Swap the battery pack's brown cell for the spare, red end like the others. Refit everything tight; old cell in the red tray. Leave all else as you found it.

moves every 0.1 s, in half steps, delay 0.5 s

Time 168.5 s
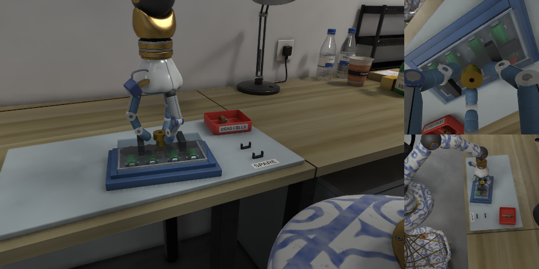C525 R479561381500600500432500573036t500474646i523513647m477513647e525448336

R500500500500566500500t500503497i493496495m505497495
R500502500500594500500t500508495i486493492m511493492
R500500500500608502500t500510495i485493492m512492493
R500498500500610502500t500511495i484493492m513492493
R500498500500612502500i485493492
R500498500500610500500
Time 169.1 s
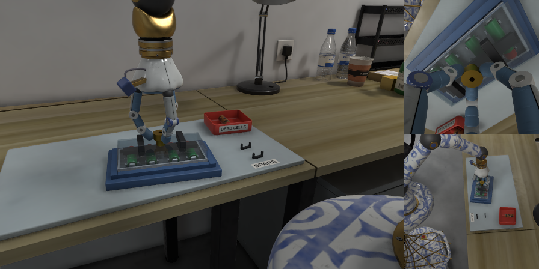C525 R479561381500600500455500589026t500479647i519510647m483510647e523448334

R500498500500610500500m513492493
R500498500500612500500
R500498500502610500500
R500498500502610500500e482504482
R500498500500610502500
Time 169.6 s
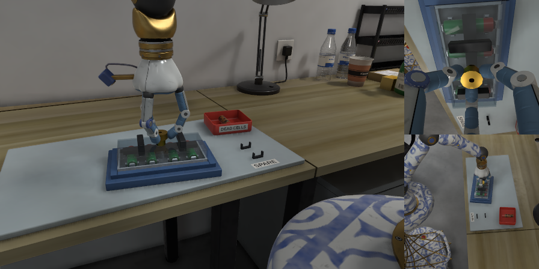C525 R479562381500600500551500586023t500480646i518509646m484510645e517449329

R500498500500612502500
R500498500500612500500
R500498500500604500500
R500498500500566500500
hold
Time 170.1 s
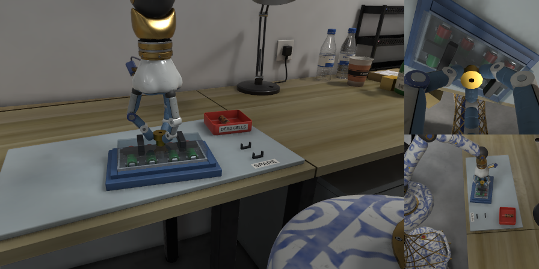C525 R479562381500600500600500502023t500480646i517509646m483509646e512450324

Rt500508496i488494494m510493495
Rt500506497i491495496m508495496
Rt500505498i493496497m506496497
Rt500502499i497499499m502499499
R502498500500496500500t500499500i500501500m500501500
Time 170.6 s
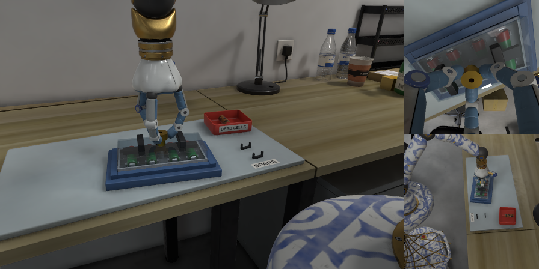C525 R479562381500600500578500437023t500480645i517510646m483509646e507452320

R502498500500482500500i501501500m499501500
R500498500500464500500t500498500i501501500m499501500
R500498500500432500500t500498500i502501500m499501500
R500498500500406500500t500498500m498501500
R500500500500392500500t500499500i502500499
R500500500502390500500t500499500i502501500m498502500
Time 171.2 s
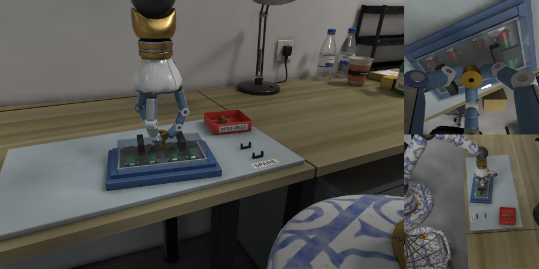C525 R480562381500600500581500442027t500478646i519511646m482510646e507452320

R500500500500388500500t500498500i502501500m498502500
R502500500500388498500t500498501
R502500500500390498500m498501501
R500498500500390500500
R500498500500390500500
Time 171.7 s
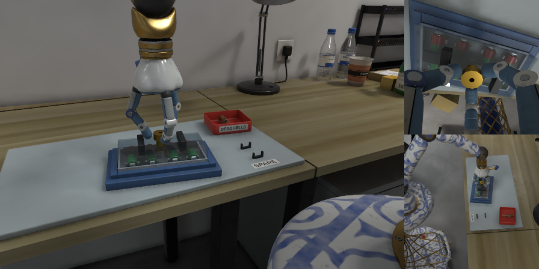C525 R479561381500600500598500519032t500476646i521512646m479511646e513450325

R500500500500390500500
R500500500500390498500
R500500500500390498500
R500500500498390498500
R502500500498398500500
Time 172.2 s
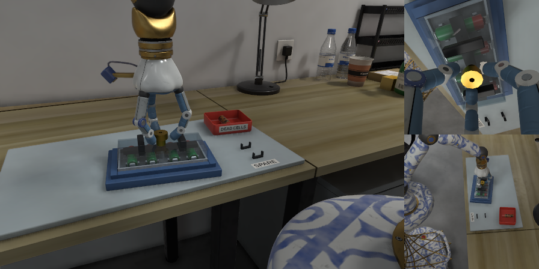C525 R479561381500600500535500594036t500474647i522513646m477513647e519448330

R500500500500436500500
R500498500500474500500
hold
hold
hold
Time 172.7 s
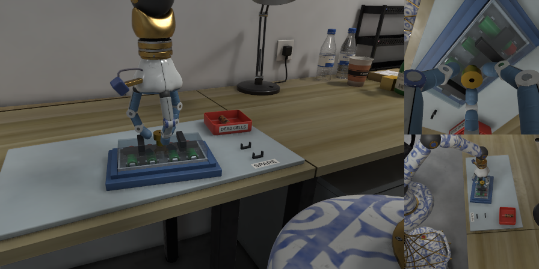C525 R479561381500600500441500581036t500474647i522513646m477513647e525448336

hold
R500500500500502500500t500506500i496498501m506497500
R500500500500506500500t500512500i491495501m511494500
R500500500500518500500t500512500i490494501m511494500
R500500500500536500500t500502499i497498498m504498498
R500500500500568500500t500506496i492496494m508494494
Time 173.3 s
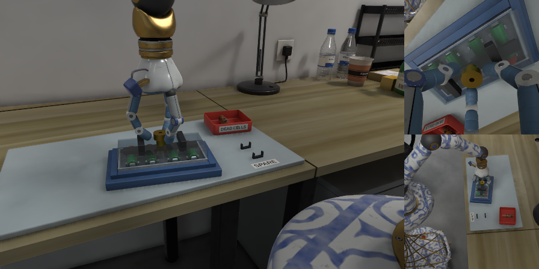C525 R479561381500600500432500573036t500474647i522513646m477513647e525448336

R500502500500596502500t500511493i486492490m514491490
R500500500500608502500
R500498500500610500500t500512494i485492492m515491491
R500498500500610500500
R500498500502610500500m514491492
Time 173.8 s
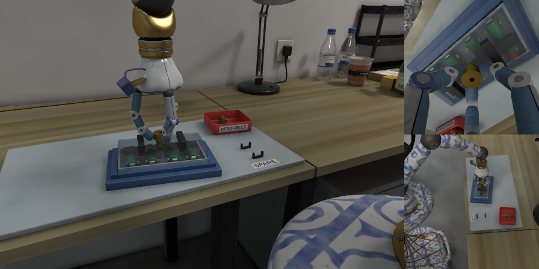C525 R479561381500600500455500589025t500480647i518510647m483511647e523448335

R500498500502610500500m514490492
R500496500500610502500
R500496500500610502500
R500498500500612500500
R500498500500612500500t500508496i489496495m508492495
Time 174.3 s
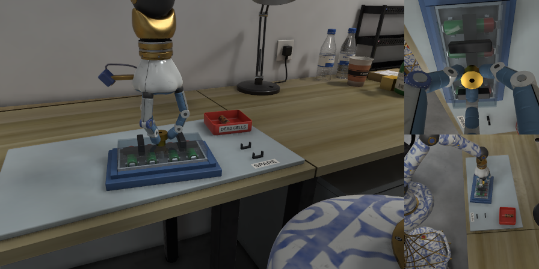C525 R479562381500600500551500586023t500481646i518509646m484510646e517449329

R500498500500610500500i488497495
R502498500500610500500t500509496i486498494m508488494
R500498500500604500500t500510495i482500493m509485493
R500498500502568500500t500512495i480500492m509483493
R502500500500472500500i479502492m507482493
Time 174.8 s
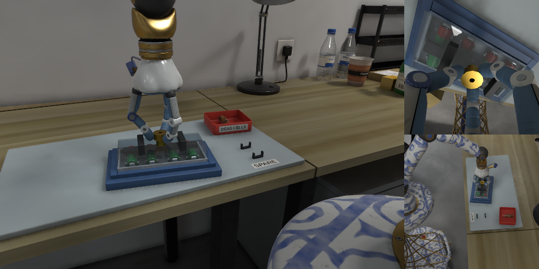C525 R479562381500600500600500502024t500481646i519507646m485512646e511451324

Rm506480493
R502498500i479502492
hold
hold
Rt500507497i489500496m508492496
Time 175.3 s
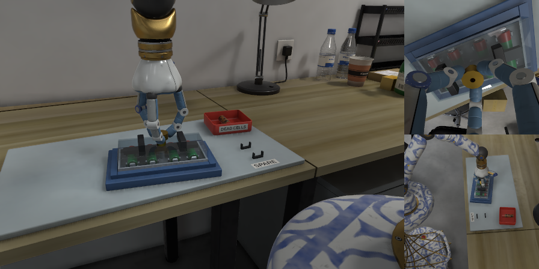C525 R479562381500600500586500449023t500481646i520506646m486513646e507452320

Rt500501499i498500499m501498499
Rt500499500i501500500m499500500
Rt500499500i501501500m498500500
Rt500498500i501502500m498500500
Rt500498500i501502500m497501500
Rt500492500i505506500m493503500
Ri505506500m493502500
hold
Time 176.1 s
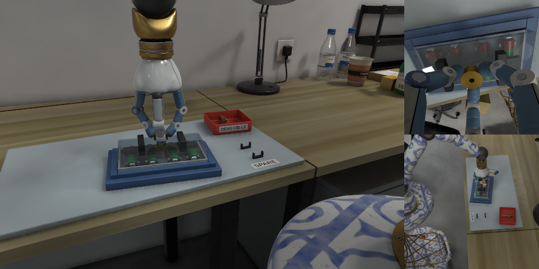C525 R480562381500600499590500457027t500479646i521507646m483513646e508452321

hold
Rt500499500m498500500
hold
R500494500
R500480500i500501500
R502458496
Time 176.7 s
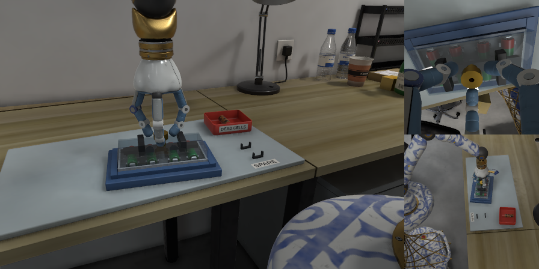C525 R480562381500600499590500457042t500471646i526514646m475515646e508452321

R509434489500498500500
R519422478500496500500
R530422467500492500500
R533434464500490500500
R527452473500492498500
R516470482498494498500
